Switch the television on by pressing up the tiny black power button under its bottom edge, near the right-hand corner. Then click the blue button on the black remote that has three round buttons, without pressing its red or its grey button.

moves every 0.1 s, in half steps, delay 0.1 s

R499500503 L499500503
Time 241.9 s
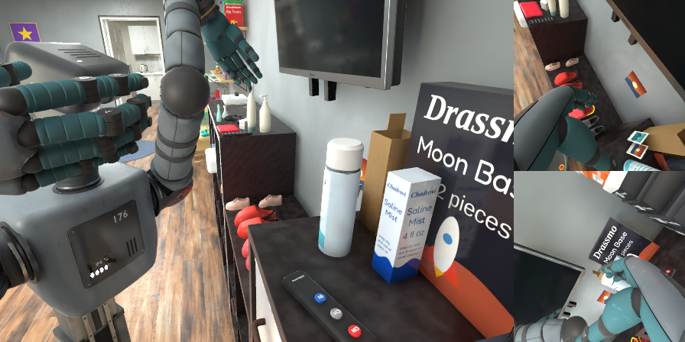C522 R461505317525486596596513477096t515488623i521606624m504606625r487607622l472604602e408573263 L498509427565568467496459409096t515512623i521394624m504394625r487393622l472396602e469515377

Rt507504501i500503499m500501500
Rt537527501i501509496m500509499r500504499
Rt558557487i503525486m500522495r499513495l497504497
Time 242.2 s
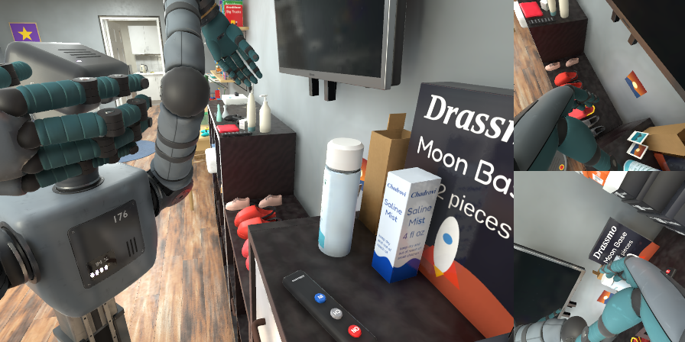C522 R461505317525486596596513477096t516489623i521606624m504606625r487607622l472604602e408573263 L498509427565568467496459409096t515512623i521394624m504394625r487393622l472396602e469516377

Rt550582467i505530479m500539482r497528485l494509493
Rt510588453i505530475m500535479r496531480l490516486
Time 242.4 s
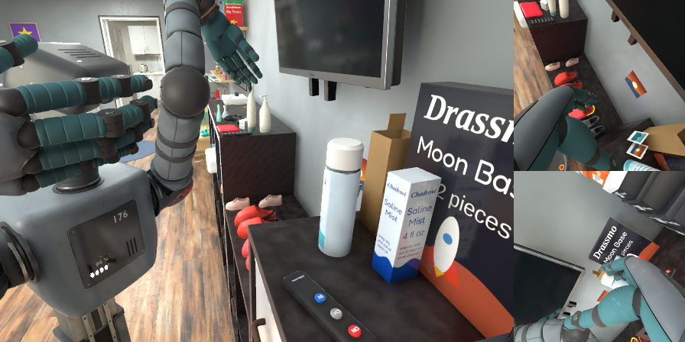C522 R461505317525486596596513477089t552512624i522615620m504617624r487612620l471605602e408573263 L498509427565568467496459409096t515512623i521394624m504394625r487393622l472396602e469516377

Rt486561464i503516485r496521484l491516485
Rt479531482i501505495l494508492
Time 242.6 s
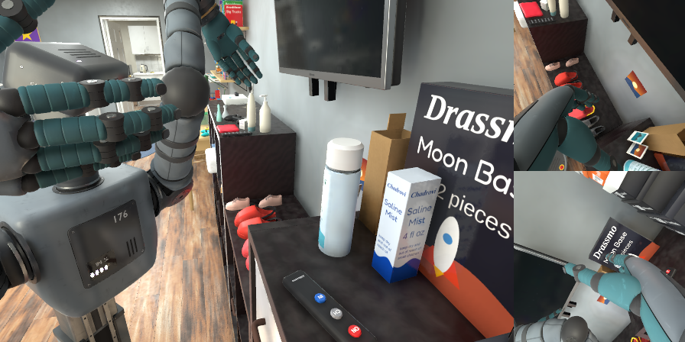C522 R461505317525486596596513477054t580571594i525635606m504644610r485634608l467611598e408573263 L498509427565568467496459409096t515512623i521394624m504394625r487393622l472396602e469516377

Rt489509496i499498502m501500500r499502498
Rt495495505i493473521m500479514r500489509l499499500
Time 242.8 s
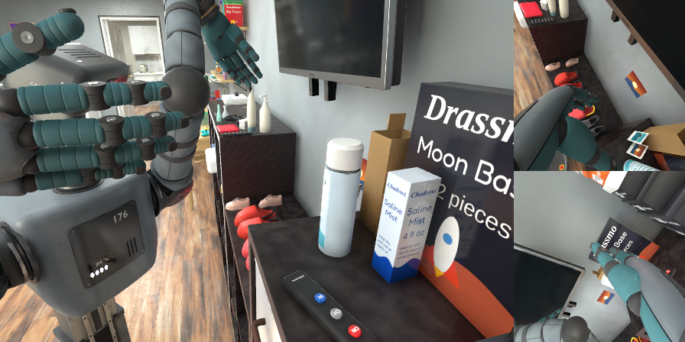C522 R461505317525486596596513477033t563599577i527642599m504651604r483642601l462619590e408573263 L498509426565568467496460409096t515512623i521394624m504394625r487393622l472396602e469516377

Rt492480512i490441528m500426518r503447521l502477512
Rt482465511i492420520m501400483r506409497l510438505
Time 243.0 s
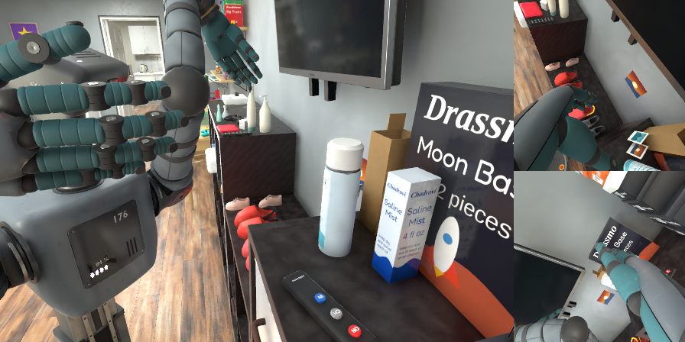C522 R461505317525486596596513477026t559600578i524635607m504646608r483640603l461617592e408573263 L498509426565568467496460409096t515512623i521394624m504394625r487393622l472396602e469516377

Rt471456501i497438506m502421455r507415458l515425476
Rt472463493m502466455r504453448l512448458
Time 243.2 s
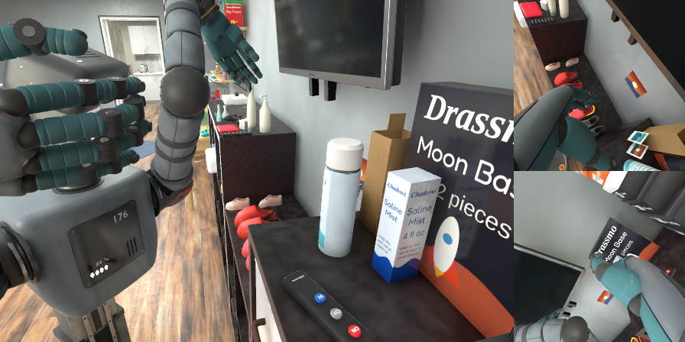C522 R461505317525486596596513477000t551583588i516586628m504578620r486587620l466590605e408573263 L498509426565568467496459409096t515512623i521394624m504394625r487393622l472396602e469516377

Rt482477494r502489467l507483464
Rt490489496i500497499m500499494l503499484
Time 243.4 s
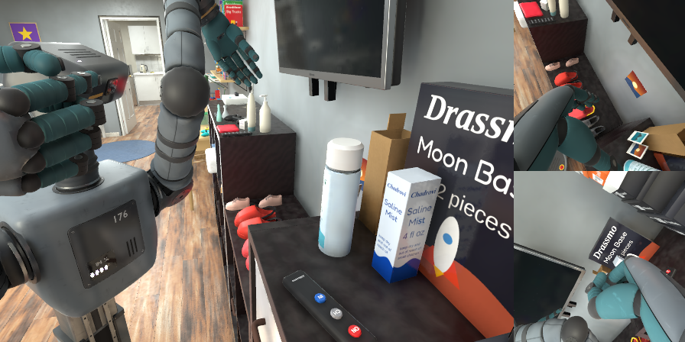C522 R461505317525486596596513477000t532556585i516555626m506545580r490541577l475540576e408573263 L498509427565568467496459409096t515512623i521394624m504394625r487393622l472396602e469516377

Ri500495499r500500496l501501494
Rt497498498i500497499 Lt507496501i500497499m500499500
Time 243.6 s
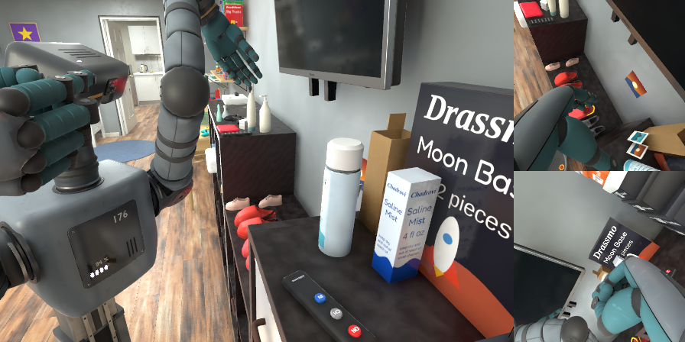C522 R461505317525486596596513477000t524547582i517553626m506544575r490540568l477538562e408573263 L498509427565568467496459409096t515512623i521394624m504394625r487393622l472396602e469516377

Rt499499499i501496499 Lt537474501i501491496m500491499r500496499
Lt558443487i503475486m500478495r499487495l497496497
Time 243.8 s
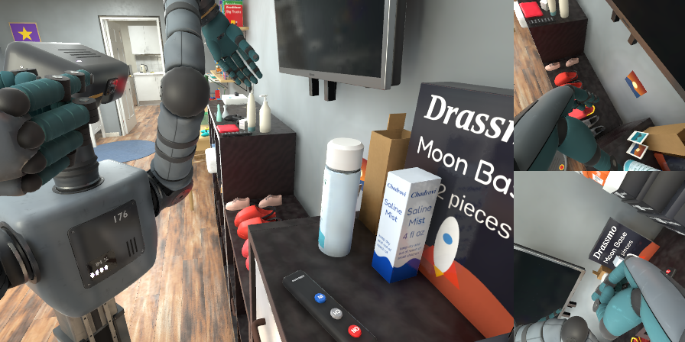C522 R461505317525486596596513477000t522545581i517550625m506544574r490540566l477539560e408573263 L498509426565568467496459409096t516511623i521394624m504394625r487393622l472396602e469516377

Ri500498499 Lt550418467i505470479m500461483r497472485l494491493
Ri500499500 Lt510412453i505470475m500465479r496469480l490484486
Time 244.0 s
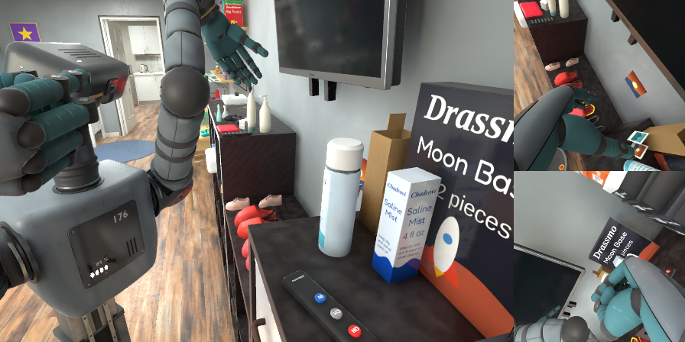C522 R461505317525486596596513477000t521545580i517549625m506544574r490540566l478539559e408573263 L498509426565568467496459409089t552489624i522385620m504384624r487388620l471395602e469516377

Lt485438464i503484485r496479484l491484485
Ri500499500 Li501495495m501491491l494492492
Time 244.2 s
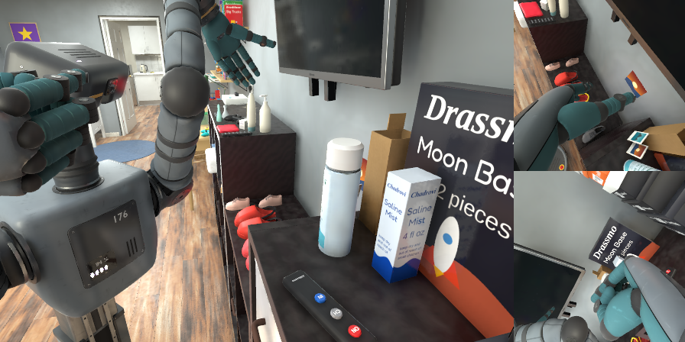C522 R461505317525486596596513477000t521545580i517548624m506544574r490540566l478539559e408573263 L498509426565568467496459409055t579430595i525365606m504356611r485366608l467389598e469516377

Ri500499500 Lt488490495i501499499m501499499r499498498
Lt494502506i501510509m500523516r500512510l499501500
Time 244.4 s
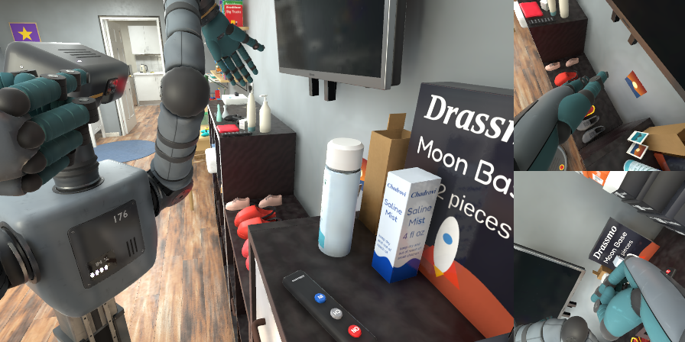C522 R461505317525486596596513477000t521545580i517548625m506544574r490540566l478539559e408573263 L498509427565568467496459409033t563401577i527358599m504349604r483358601l462381590e469516377

Lt491511513i502515513m500581519r504560521l503525513
Lt484517516i502527518m501606480r507598492l511566504
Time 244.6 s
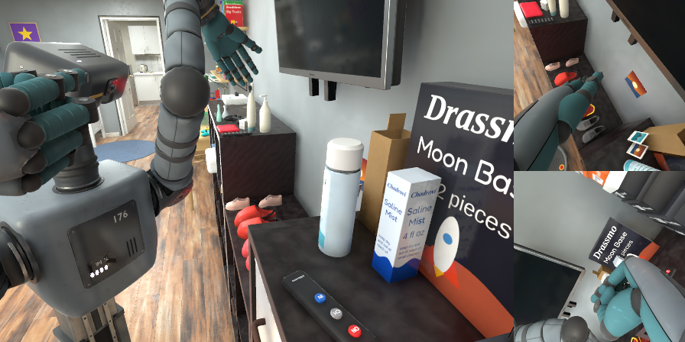C522 R461505317525486596596513477000t521544580i517547624m506544574r490540566l478539559e408573263 L498509427565568467496459409027t558399578i527361602m505354608r483360603l461383592e469516377

Lt479518511m501581443r507586450l516577471
Lt482512506i500514507r504543440l511551450
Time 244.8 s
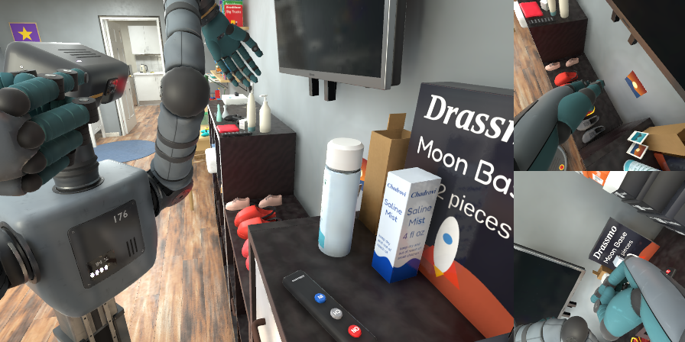C522 R461505317525486596596513477000t521544580i517547624m506544574r490540566l478539559e408573263 L498509427565568467496459409000t550409589i529375614m504427620r486419620l467412606e469516377

Lt490507502i500506503
Lt497503500m500499493l503499484
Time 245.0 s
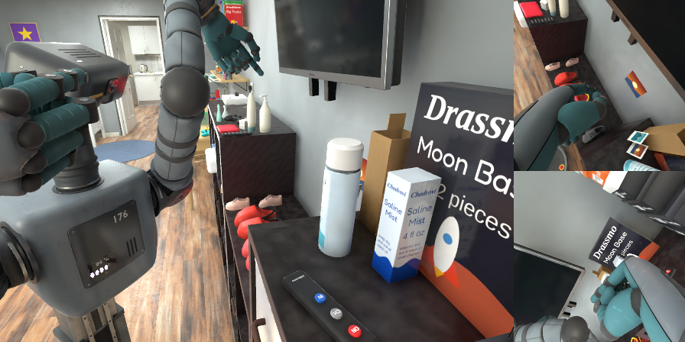C522 R461505317525486596596513477000t521544580i517547624m506544574r490540566l478539559e408573263 L498509426565568467496459409000t536418594i529387620m505460571r490463571l476464572e469516377

Lt500502501r500500496l501499495
L511508506497504497500t500502500
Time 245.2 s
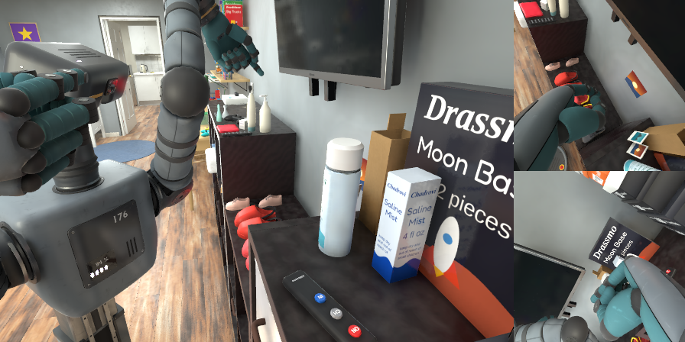C522 R461505317525486596596513477000t521544580i517547624m506544574r490540566l478539559e408573263 L498509426565568467496459409000t533420594i529389621m505460565r490462560l478463556e469516377

L532518512491510491500t500501500m500500499e525508506
L553526515487516486500e540512515
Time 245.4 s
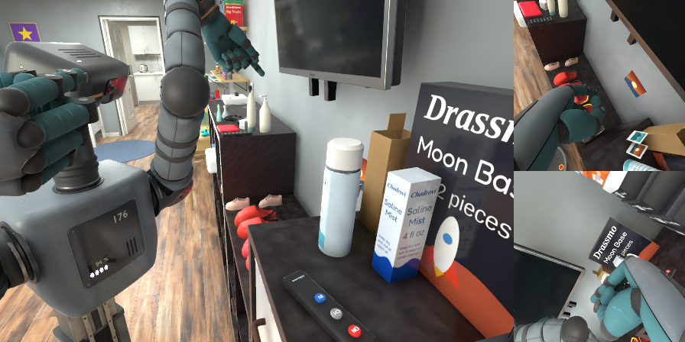C522 R461505317525486596596513477000t521544580i517547624m506544574r490540566l478539559e408573263 L499509427565567466495459409000t533422595i529390621m505459564r490462559l478463555e469516377

L567532517483518482500e546514518
L570534518481520478500e542512520
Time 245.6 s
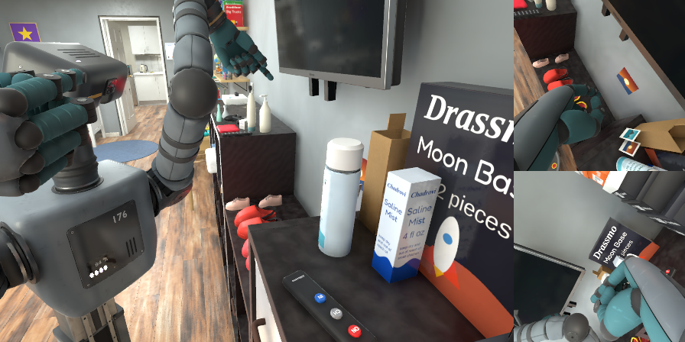C522 R461505317525486596596513477000t521544580i517547624m506544574r490540566l478539559e408573263 L505512427567562459487455412000t533422594i529390621m505459564r490463558l478463554e474517379

L565530516479520479500e536512521
L556526512477518480500e532510522
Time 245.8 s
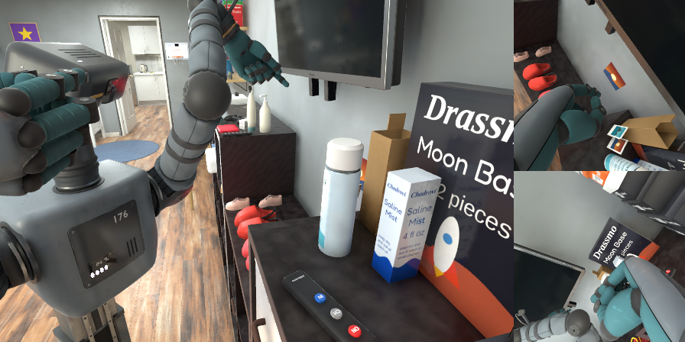C522 R461505317525486596596513477000t521544580i517547624m506544574r490540566l478539559e408573263 L514515429568553449477450417000t533422594i529390621m505459564r490463558l478463554e478518381

L551524510477516478500
L545522508477514478500
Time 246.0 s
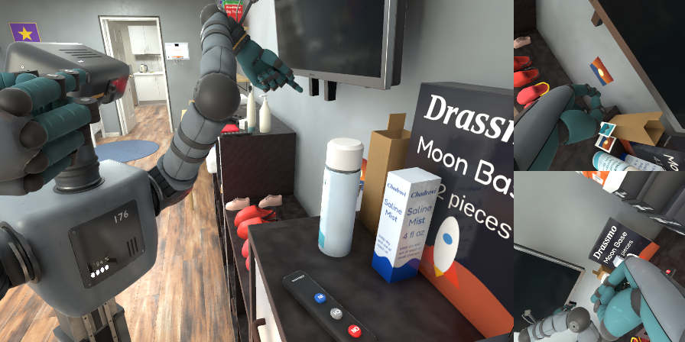C522 R461505317525486596596513477000t521544580i517547624m506544574r490540566l478539559e408573263 L520518430567543440467445423000t533422594i529390621m505459564r490463558l478463554e482519384

L542520505475512479500e494492511
L537516503473512479500e490488511
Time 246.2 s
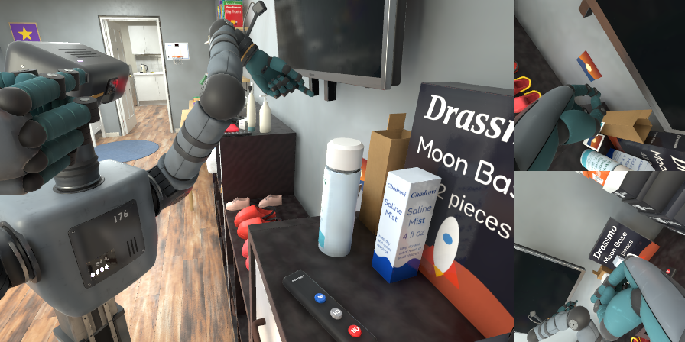C522 R461505317525486596596513477000t521544580i517547624m506544574r490540566l478539559e408573263 L526520430567531433458442431000t533422594i529390621m505459564r490463558l478463554e483519386

L531514501473512479500e492490512
L527514501473508479500e488488512
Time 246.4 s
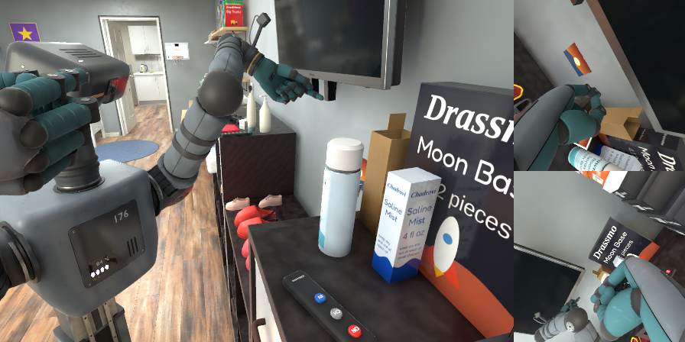C522 R461505317525486596596513477000t521544580i517547624m506544574r490540566l478539559e408573263 L530522430565518427449438440000t533422594i529390621m505459564r490463558l478463554e482517388

L523512498473508479500e488490512
L520510495474508481500e497494512
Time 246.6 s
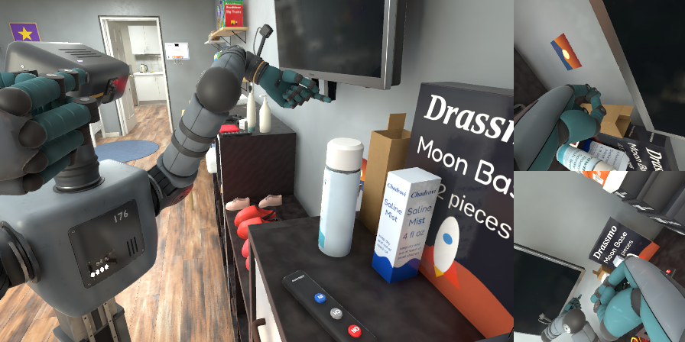C522 R461505317525486596596513477000t521544580i517547624m506544574r490540566l478539559e408573263 L534523430564505423442437448000t533422594i529390621m505459564r490463558l478463554e481516390

L519510493472506482500
L516508492471504480500
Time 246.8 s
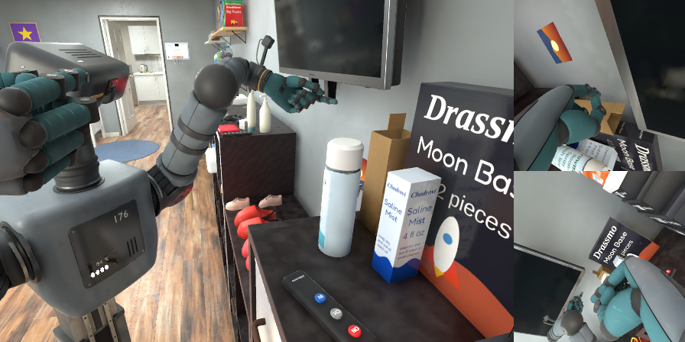C522 R461505317525486596596513477000t521544580i517547624m506544574r490540566l478539559e408573263 L536523429561492421436437457000t533422594i529390621m505459564r490463558l478463554e480515391

L513508494471504480500
L510508493471504480500
